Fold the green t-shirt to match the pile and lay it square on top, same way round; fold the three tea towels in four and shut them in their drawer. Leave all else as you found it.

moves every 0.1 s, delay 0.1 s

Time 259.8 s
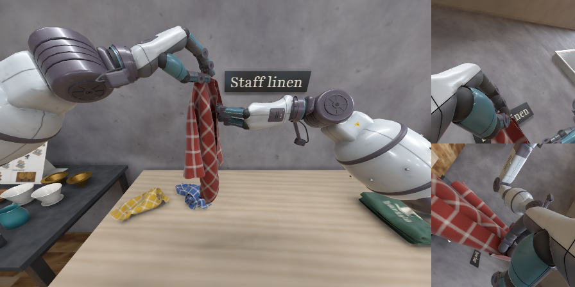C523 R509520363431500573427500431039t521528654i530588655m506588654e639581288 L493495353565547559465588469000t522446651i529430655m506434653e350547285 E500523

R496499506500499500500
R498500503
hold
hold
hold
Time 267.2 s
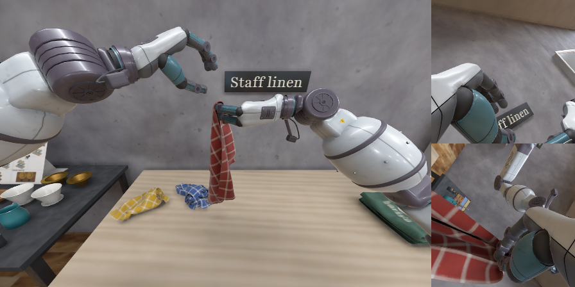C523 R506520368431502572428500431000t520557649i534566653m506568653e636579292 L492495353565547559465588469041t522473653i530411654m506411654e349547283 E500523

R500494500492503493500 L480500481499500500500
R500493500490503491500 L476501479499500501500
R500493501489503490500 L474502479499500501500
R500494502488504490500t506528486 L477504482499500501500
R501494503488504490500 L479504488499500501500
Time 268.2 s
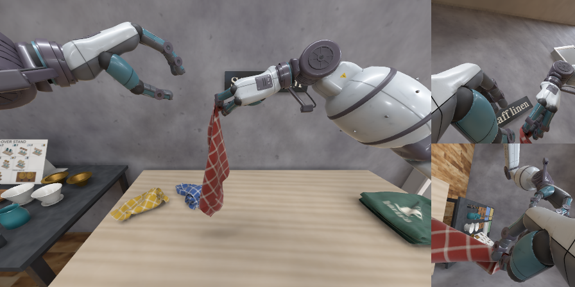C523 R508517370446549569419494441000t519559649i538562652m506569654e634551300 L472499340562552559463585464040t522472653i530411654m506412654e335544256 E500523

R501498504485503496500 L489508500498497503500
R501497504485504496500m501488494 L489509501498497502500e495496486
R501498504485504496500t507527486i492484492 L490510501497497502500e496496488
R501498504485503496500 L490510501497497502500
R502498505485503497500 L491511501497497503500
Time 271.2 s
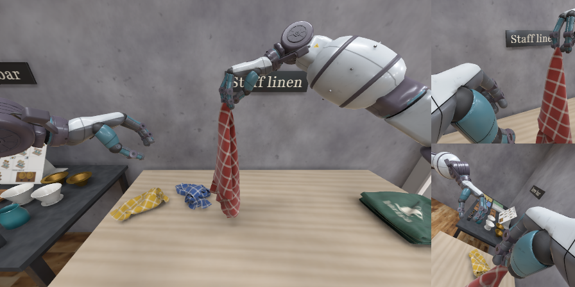C523 R514516376469595505406469513000t520566647i533556650m505570655e625530306 L444546351561575525493536407040t522472653i530411654m506412654e328548235 E500523

R501500500500507502500 L492521508487496492500
R502500500500507501500 L492522508487496492500
R502499500501507501500 L492522508488496492500e501500501
R501499501501507501500 L493521508488496493500e499500500
R500500500500506501500 L494519507489496494500
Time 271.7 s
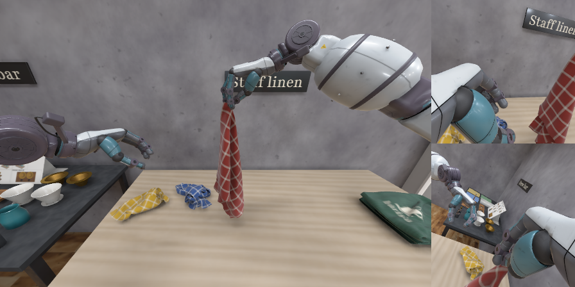C523 R514517377468594509409467525000t520566647i533556650m505570655e629530302 L440558355572568512504513401040t522472653i530411654m506412654e329550236 E500523

R501502500500505501500 L495517506491497495500
R500500500500504501500 L497511505494498496500
L498506503497499498500
L499503501499499499500
R500500500
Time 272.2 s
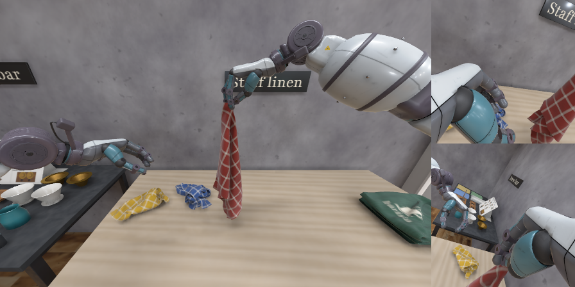C523 R514517377468594511412466532000t520566647i533556650m505570655e631529301 L438564357576564507509501400040t522472653i530411654m506411654e329551237 E500523

L500500499500500500500
hold
hold
hold
hold
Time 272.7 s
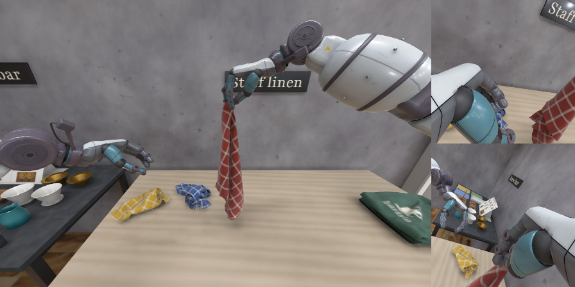C523 R514517377467594511412466532000t520566647i533556650m505570655e631529301 L438564357577564507509500400040t522472653i530411654m506412654e329551237 E500523

hold
hold
hold
hold
hold
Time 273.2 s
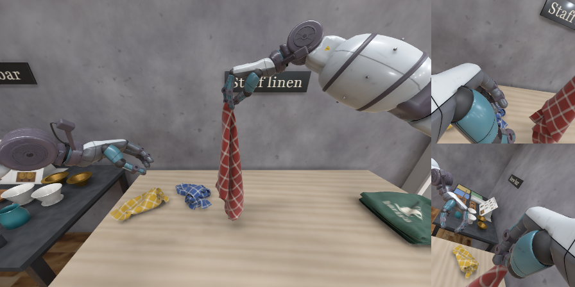C523 R514517377467594511412466532000t520566647i533556650m505570655e631529301 L438564357577564507509500400040t522472653i530411654m506412654e329551237 E500523

hold
hold
hold
hold
hold
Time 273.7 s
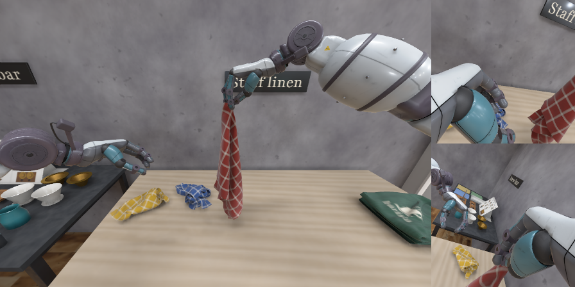C523 R514517377467594511412466532000t520566647i533556650m505570655e631529301 L438564357577564507509500400040t522472653i530411654m506412654e329551237 E500523

hold
hold
hold
hold
hold
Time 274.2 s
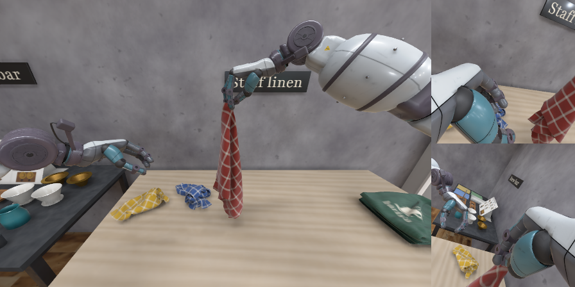C523 R514517377467594511412466532000t520566647i533556650m505570655e631529301 L438564357577564507509500400040t522472653i530411654m506412654e329551237 E500523

hold
hold
hold
hold
hold
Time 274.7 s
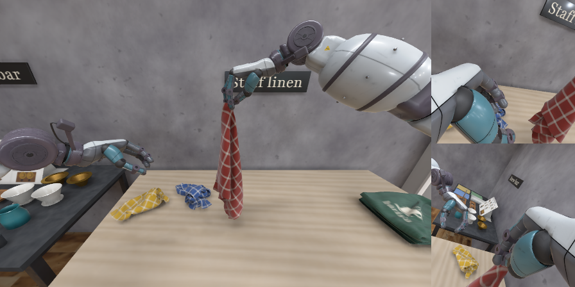C523 R514517377467594511412466532000t520566647i533556650m505570655e631529301 L438564357577564507509500400040t522472653i530411654m506412654e329551237 E500523

hold
hold
hold
hold
hold
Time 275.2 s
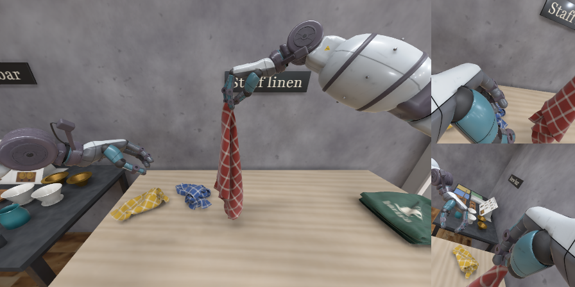C523 R514517377467594511412466532000t520566647i533556650m505570655e631529301 L438564357577564507509500400040t522472653i530411654m506412654e329551237 E500523

hold
hold
hold
hold
L502505505500501499500
L505510511500503498500
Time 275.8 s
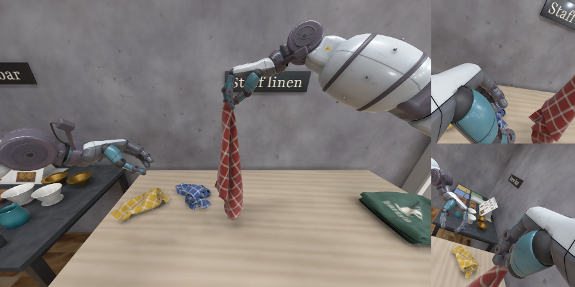C523 R514517377467594511412466532000t520566647i533556650m505570655e631529301 L438564357577564507509501400040t522472653i530411654m506412654e329551237 E500523

L508516518499505497500
L509520523499506496500
L511523525500506495500
L512523525500506494500
L513523525500507494500
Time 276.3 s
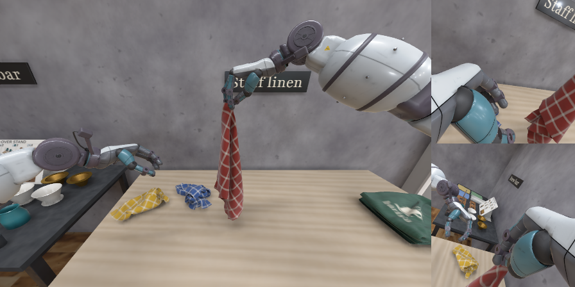C523 R514517377468594511412466532000t520566647i533556650m505570655e631529301 L444574367581558498499499400040t522472653i530411654m506411654e333558250 E500523

L514523525499507495500e513517531
L514523525499507495500
L515522525500507495500
L515522523500507494500
L515522522500506494500
